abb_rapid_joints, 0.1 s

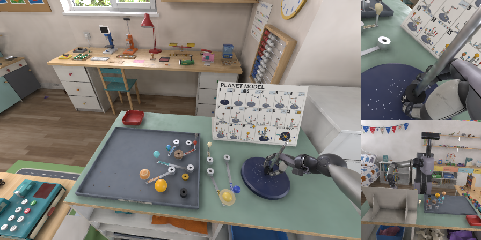R joints 136 102 33 90 -68 -46 -14, 437 -419 864, 0 38 -93, 100 0 0, 23, tips 12 21 104, 20 56 105, 5 57 105, -8 34 51. Torso joints 756. Base. Head -8 41. Camera 134 -15 1437, 75 -10 -65, -14 -99 0
MoveAbsJ [136.1,101.8,33.4,90.3,-68.2,-46.0,-13.8], vmax, fine, tool0;
g_MoveTo 22.9;
Set_thumb [12.5,20.8,104.2];
Set_index [19.9,55.8,105.4];
Set_middle [5.5,56.7,104.8];
Set_ring [-8.1,33.9,50.8];
Set_torso [756.0];
Set_base [0.0,0.0,0.0];
Set_head [-8.0,40.9];

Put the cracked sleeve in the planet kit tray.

MoveAbsJ [135.3,103.2,43.3,92.9,-72.8,-54.2,-8.0], vmax, fine, tool0;
g_MoveTo 8.0;
Set_thumb [14.5,39.8,98.7];
Set_index [18.9,44.3,102.4];
Set_middle [4.5,48.7,101.8];
Set_ring [-8.1,33.9,49.6];
